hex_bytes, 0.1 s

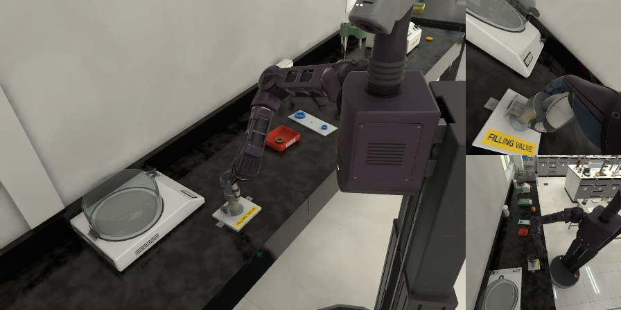R -95 875 940, 0 100 0, -61 0 79, 47, tips 14 9 105, 18 68 106, 3 69 106, -10 63 102, -23 64 91. Base. Camera 970, -6 60 79, 99 10 0

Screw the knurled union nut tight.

80080080080080080099A8008177F47FE7F37FF800800800800800800800800800800800800
